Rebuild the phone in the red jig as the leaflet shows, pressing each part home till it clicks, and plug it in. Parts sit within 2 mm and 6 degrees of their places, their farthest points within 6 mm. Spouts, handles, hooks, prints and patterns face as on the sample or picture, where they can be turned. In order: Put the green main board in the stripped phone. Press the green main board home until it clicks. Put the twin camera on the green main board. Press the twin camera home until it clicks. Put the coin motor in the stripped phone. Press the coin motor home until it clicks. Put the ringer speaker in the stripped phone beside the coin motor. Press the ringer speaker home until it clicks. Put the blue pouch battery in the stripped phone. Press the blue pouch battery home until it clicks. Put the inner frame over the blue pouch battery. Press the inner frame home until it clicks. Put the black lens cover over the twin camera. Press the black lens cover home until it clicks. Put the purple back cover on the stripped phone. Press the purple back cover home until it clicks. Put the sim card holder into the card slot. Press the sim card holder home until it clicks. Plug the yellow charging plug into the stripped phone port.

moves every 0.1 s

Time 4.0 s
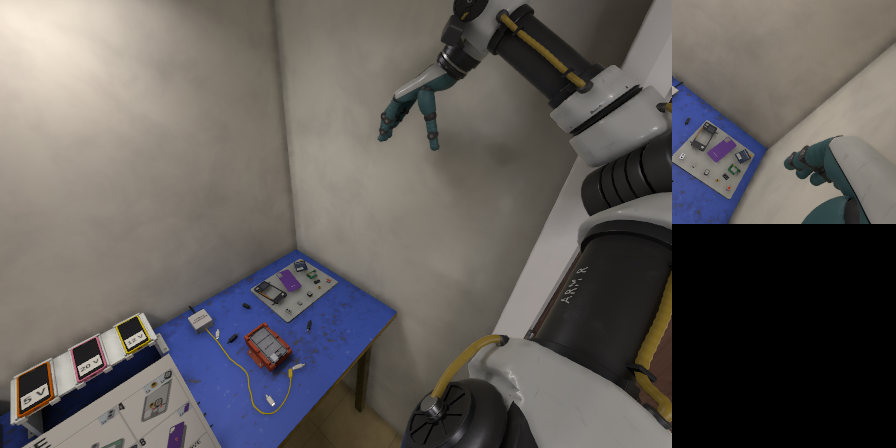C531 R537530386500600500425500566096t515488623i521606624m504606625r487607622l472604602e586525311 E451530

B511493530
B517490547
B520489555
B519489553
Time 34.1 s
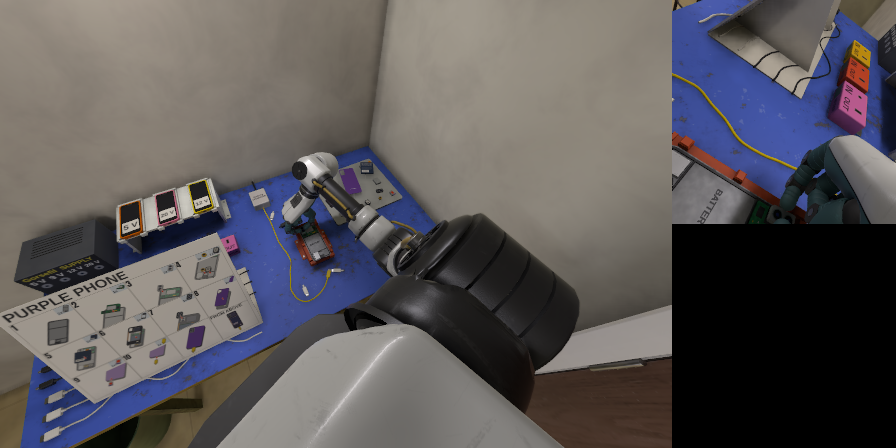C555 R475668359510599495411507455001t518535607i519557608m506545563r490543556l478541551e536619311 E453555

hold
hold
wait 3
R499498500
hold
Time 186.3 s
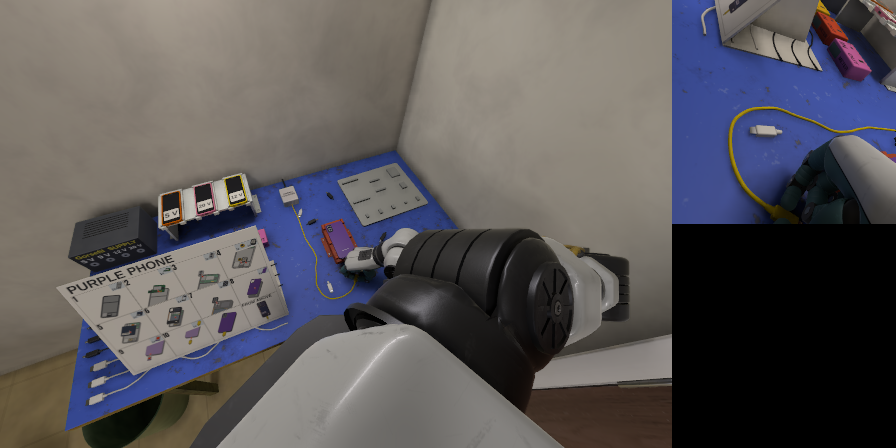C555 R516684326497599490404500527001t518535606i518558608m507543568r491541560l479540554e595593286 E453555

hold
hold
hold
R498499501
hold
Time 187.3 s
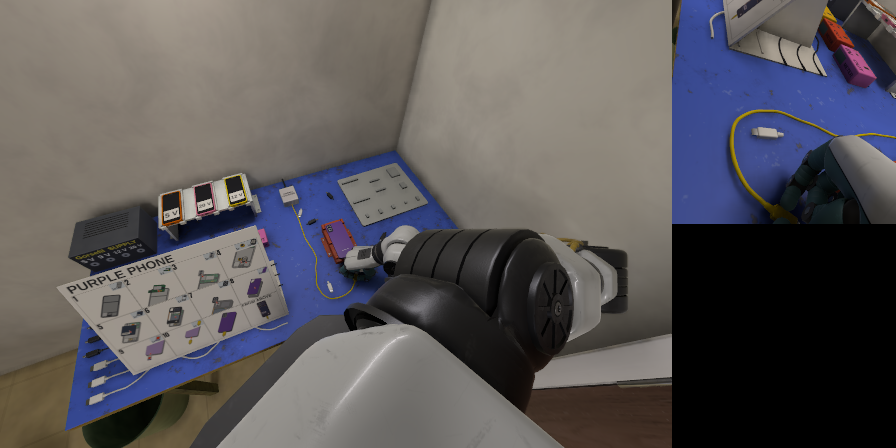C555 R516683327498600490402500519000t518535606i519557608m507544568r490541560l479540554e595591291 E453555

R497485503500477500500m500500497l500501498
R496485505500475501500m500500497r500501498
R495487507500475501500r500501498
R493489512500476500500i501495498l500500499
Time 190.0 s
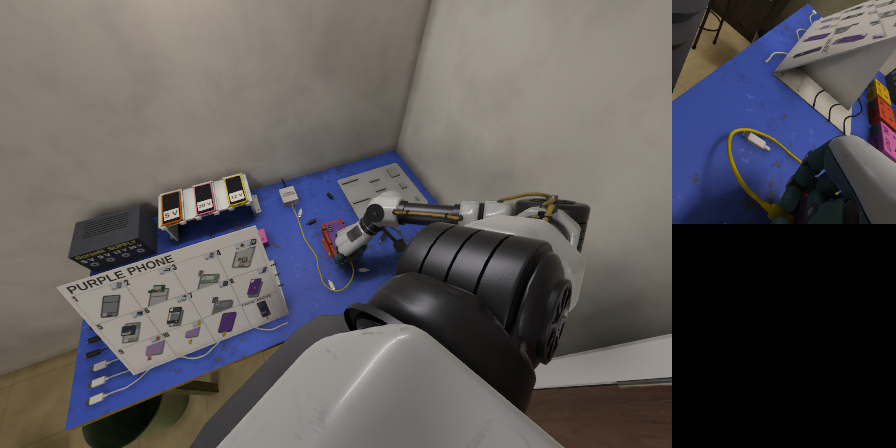C555 R511675338497600500408497462001t519535606i519557608m507545563r490543556l478541551e588588309 E453555

Rt499509496i501491495
hold
R499499500
R500499500i502491494
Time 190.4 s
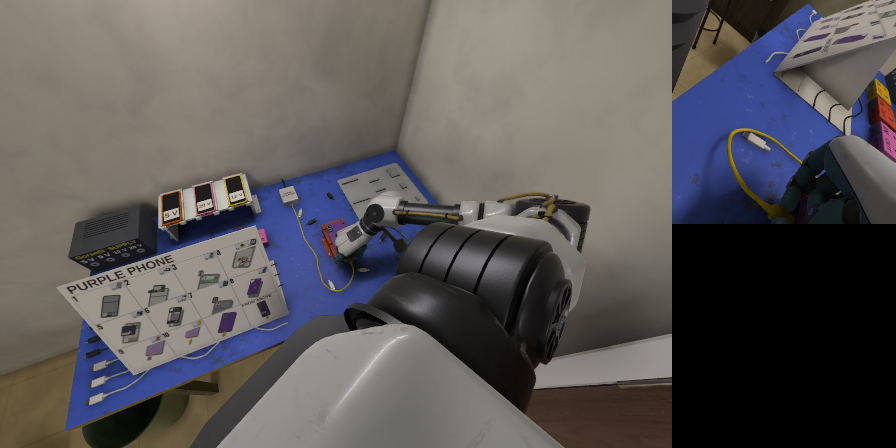C555 R511675338497600500408497462001t519535607i518557608m507545563r490543556l478541551e588588309 E453555

hold
R499499500
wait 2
Rt500505498i501495497
Rt501500500i500499500
Rt500498500i500502500
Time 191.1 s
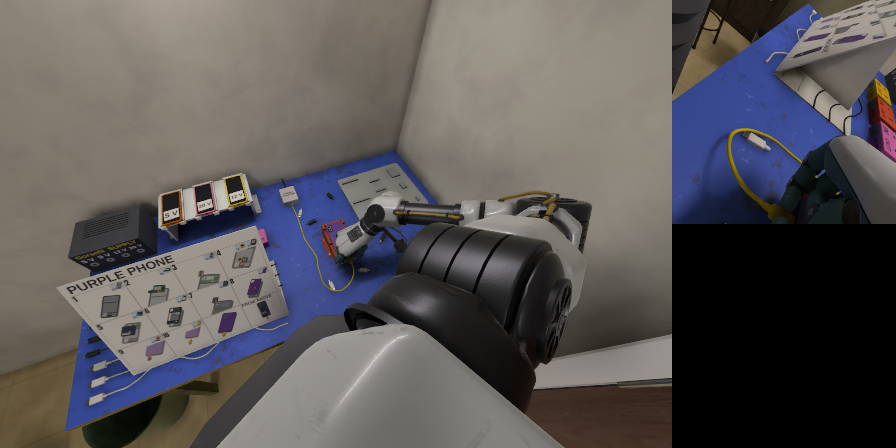C555 R511675338497600500408497462001t519535607i518557608m507545563r490543556l478541551e589587309 E453555

Rt500495501i500504500
hold
Rt500498500
Rt499500499i499502500m500499505r500498503l501499504
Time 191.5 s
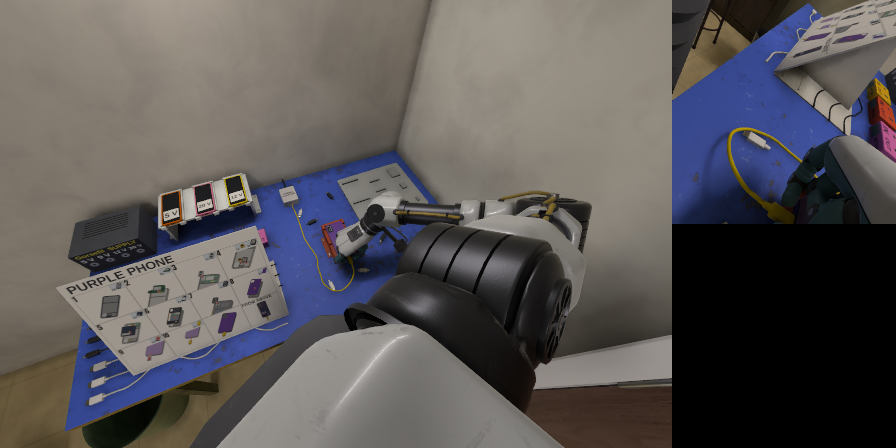C555 R511675338497600500408497462007t519531607i518561608m507545563r490543556l478541551e588587309 E453555

Rm500499506r500499503l501499503
R499497499m500500506r500498507l501498506
R499496499t499500500m500500506r500499504l500499503
R499493500m500500505l500500503
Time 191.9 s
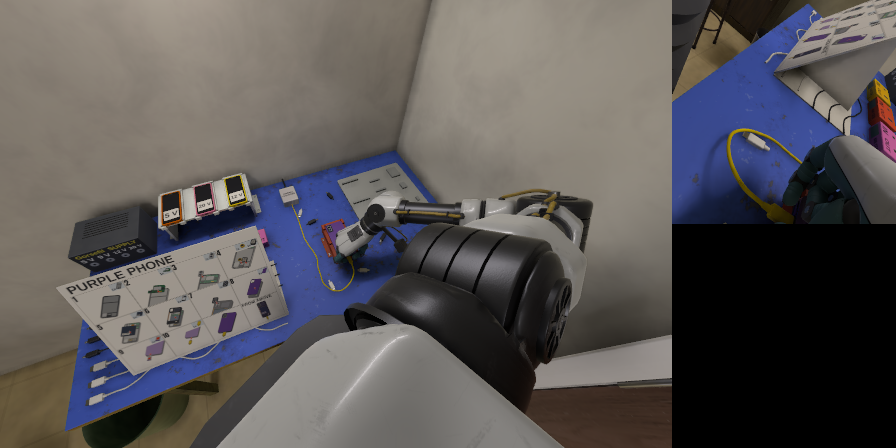C555 R511675338497600500408498461007t518531606i518563608m507544570r490541562l478539556e589586309 E453555

R499490500m499499504r500500502l500500502
R499489500m499500502l501499502
R499490499r500500502l501500502
R498492499m500500501r500500502
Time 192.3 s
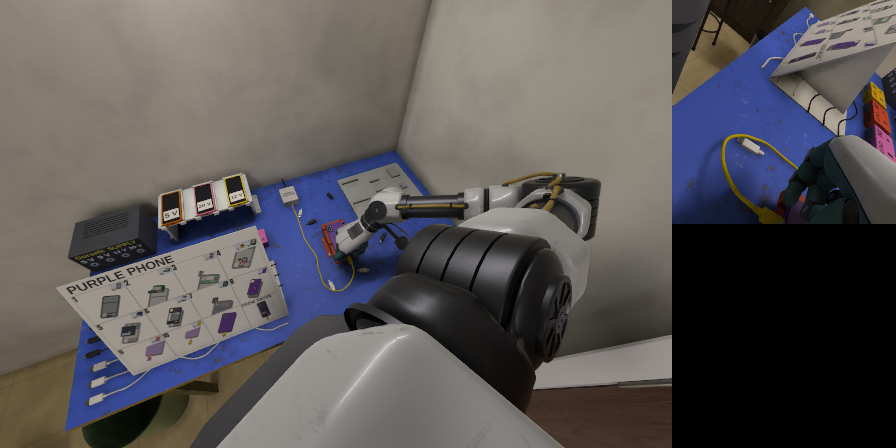C555 R511671338497600500408497462007t518531607i518563608m506544573r490541564l479539559e589579314 E453555

Rl500500501
hold
Rr500499501
hold
R499498500t499494500i499505500
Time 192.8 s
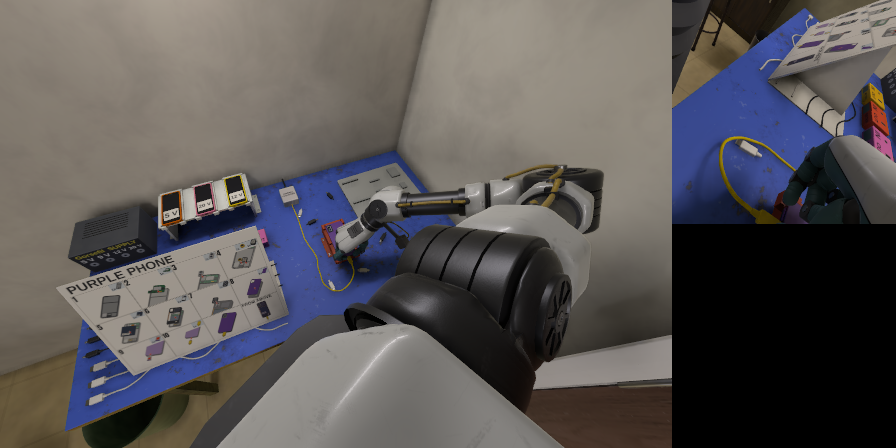C555 R511670338497600500408497462007t518531607i518563608m506543574r490540566l478539560e589577315 E453555

R499493500t498484502i498517501
R500488499i498516501
R503485498499500500500t499489501
R504486499
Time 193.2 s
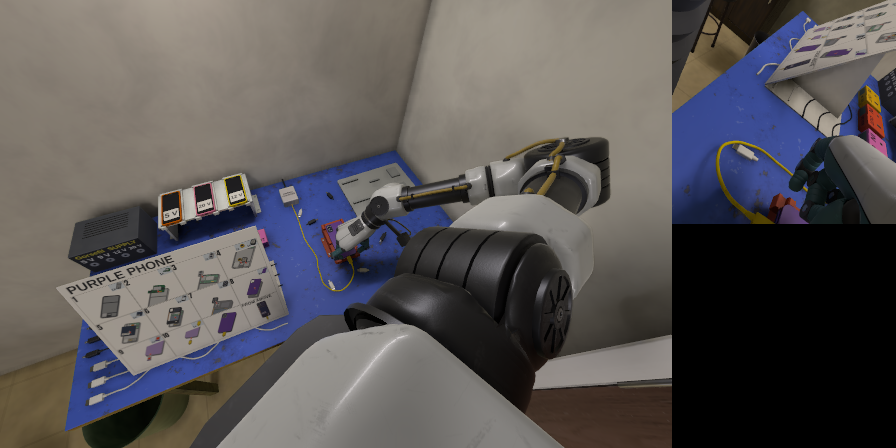C555 R511667338497600500408497462028t516517608i516578609m506543574r490540566l479539560e587565323 E453555

R503490500
R501494500
hold
hold
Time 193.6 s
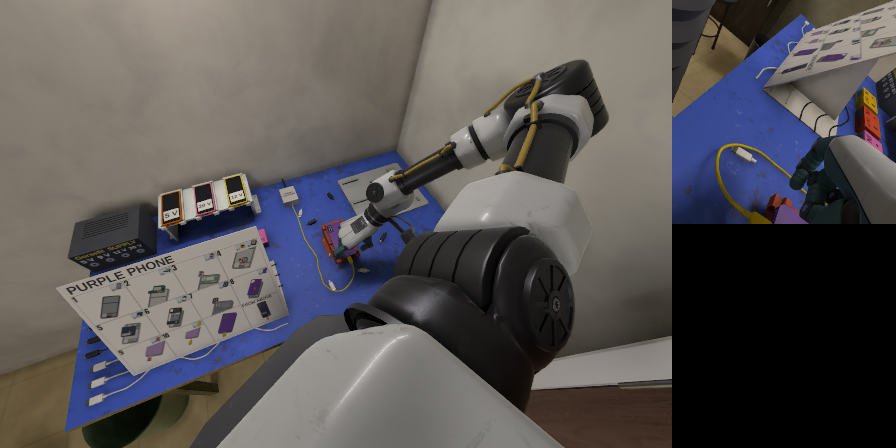C555 R513664338497600499408497462032t516515608i516579609m506543574r490540566l479539560e577550333 E453555

R500498499
R500498500501500500500
hold
hold
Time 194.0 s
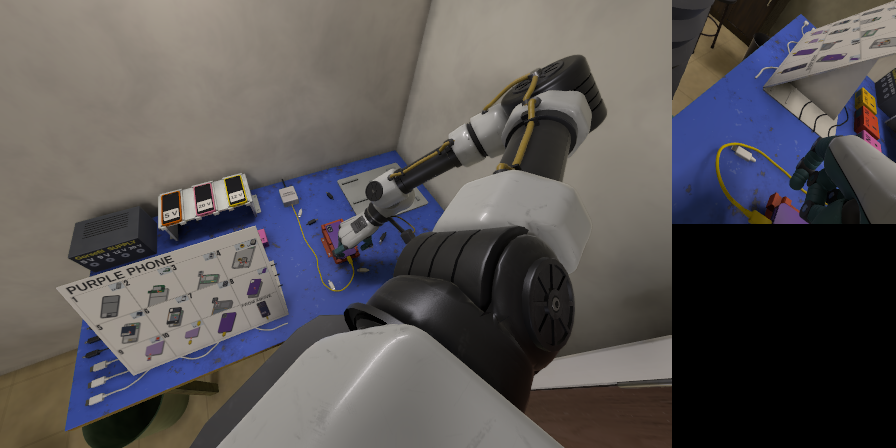C555 R513664338497600500408497462032t516515608i516579609m506543574r490540566l479539560e576549335 E453555

hold
R501495499499496497500
R502490500498492494500
R505483501496487490500e491488506
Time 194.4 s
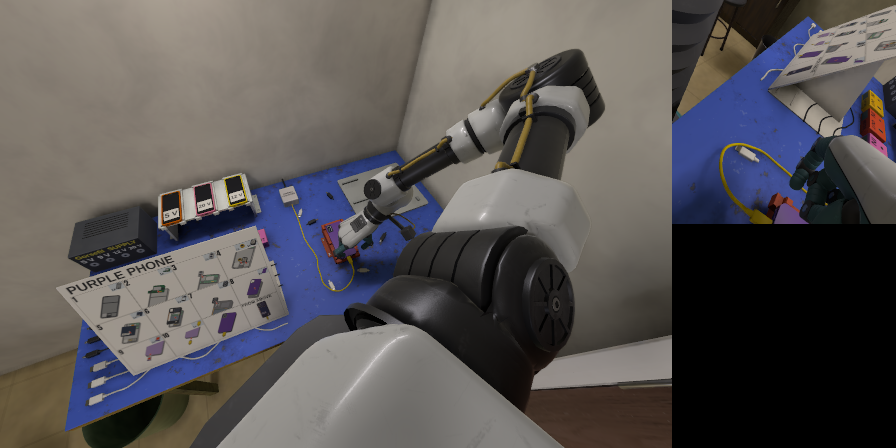C555 R514663338499600499409499459032t516515608i516579609m506543574r490540566l479539560e574547336 E453555

R508479502495484488500e505500496
R510477504496484486500e519515487
R511478505497486487500e528536478
R512478506497487487500e524546477
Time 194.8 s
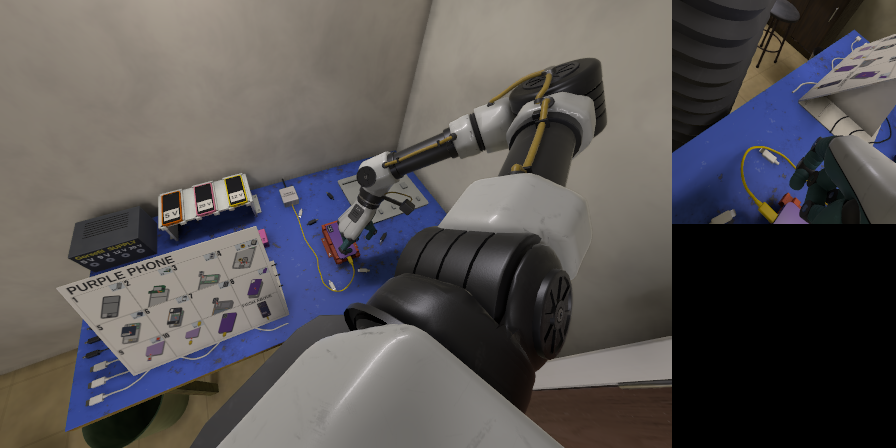C555 R518655340518598495422512439032t516515608i516579609m506543574r490540566l479539560e579552332 E453555

R511478506497488487500e516545480
R510478506498489487500e506537487
R506484504499493491500e501523493
hold
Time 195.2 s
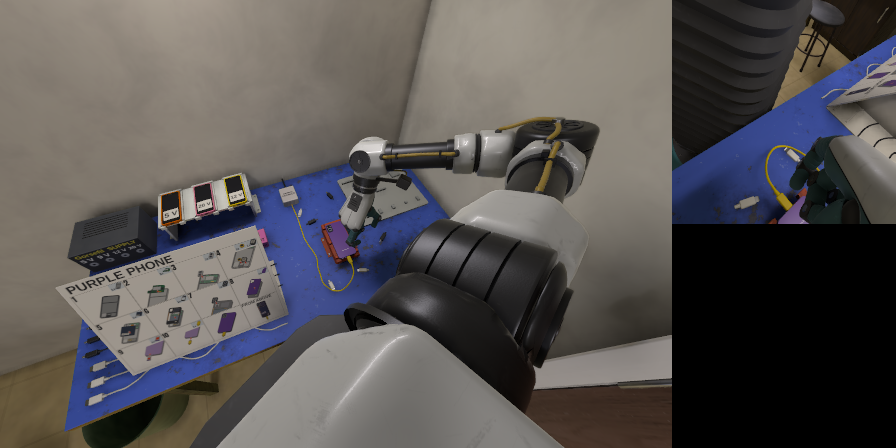C555 R522647343533594497433521428032t516515608i516579609m506543574r490540566l479539560e582566327 E453555

R501498499
R500499499500500499500
hold
hold
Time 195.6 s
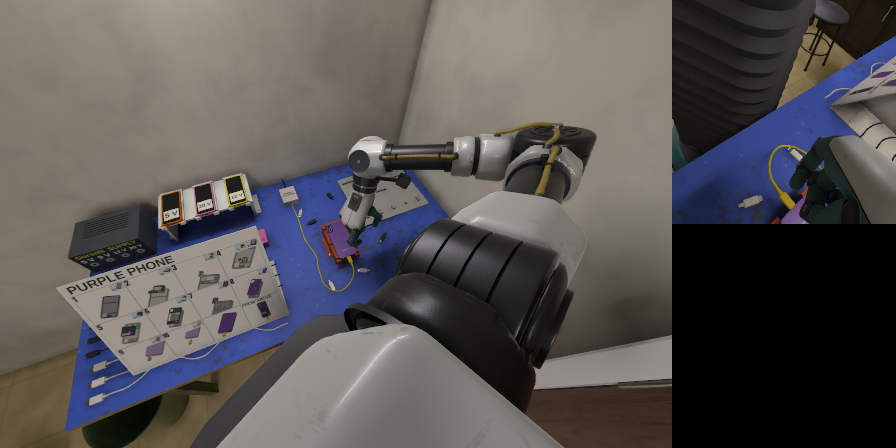C555 R523647343535594496434522428032t516515608i516579609m506543574r490540566l479539560e583568326 E453555

hold
hold
hold
hold
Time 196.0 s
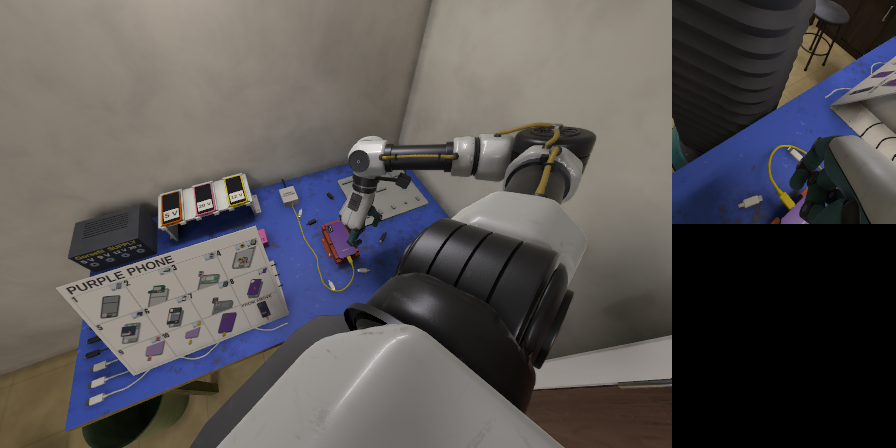C555 R523647343535594496434522428032t516515608i516579609m506543574r490540566l479539560e583567326 E453555

hold
hold
hold
hold
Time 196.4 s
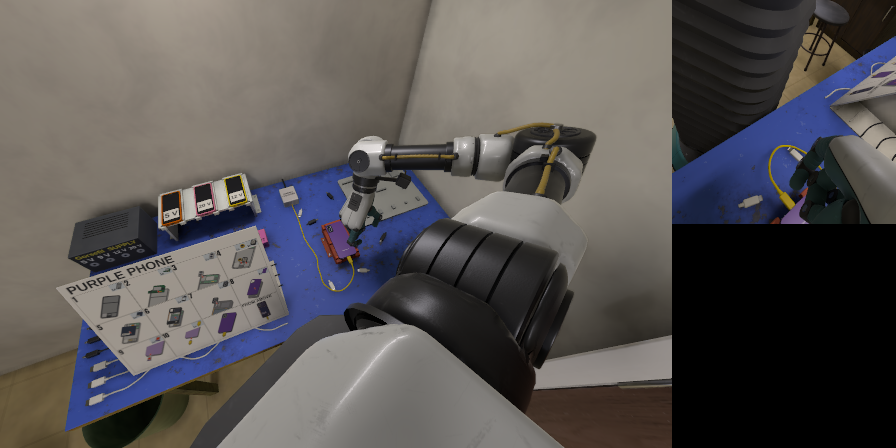C555 R523647343535594497434522428032t516515608i516579609m506543574r490540566l479539560e583567326 E453555

done
